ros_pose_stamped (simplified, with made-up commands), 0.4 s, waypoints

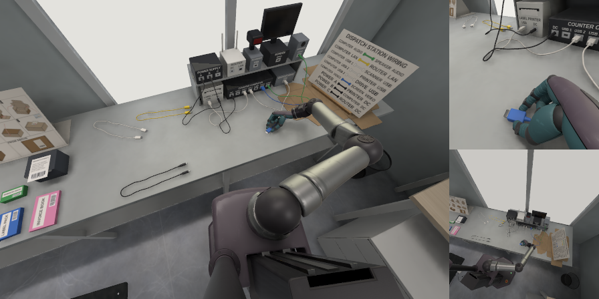R 523 -169 14, -42 52 -74, 78 63 0, 8, tips 15 30 124, 15 60 126, 6 45 63, -10 43 56, -22 42 51. Base. Head -6 61. Camera 7 144 751, 48 -5 -87, -11 -99 0
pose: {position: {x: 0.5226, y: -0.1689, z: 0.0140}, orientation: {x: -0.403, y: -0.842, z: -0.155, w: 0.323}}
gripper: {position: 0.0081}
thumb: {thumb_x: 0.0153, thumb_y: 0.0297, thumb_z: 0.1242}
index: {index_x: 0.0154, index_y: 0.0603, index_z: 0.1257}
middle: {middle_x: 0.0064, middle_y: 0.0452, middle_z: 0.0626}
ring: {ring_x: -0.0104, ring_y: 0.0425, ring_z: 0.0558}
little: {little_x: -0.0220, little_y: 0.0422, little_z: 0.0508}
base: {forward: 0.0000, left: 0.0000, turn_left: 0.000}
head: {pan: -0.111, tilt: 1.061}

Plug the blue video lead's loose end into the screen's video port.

pose: {position: {x: 0.5363, y: -0.1749, z: 0.0786}, orientation: {x: -0.452, y: -0.818, z: -0.175, w: 0.310}}
gripper: {position: 0.0000}
thumb: {thumb_x: 0.0173, thumb_y: 0.0557, thumb_z: 0.1142}
index: {index_x: 0.0200, index_y: 0.0348, index_z: 0.1147}
middle: {middle_x: 0.0064, middle_y: 0.0453, middle_z: 0.0626}
ring: {ring_x: -0.0106, ring_y: 0.0429, ring_z: 0.0557}
little: {little_x: -0.0216, little_y: 0.0421, little_z: 0.0507}
base: {forward: 0.0001, left: 0.0000, turn_left: 0.000}
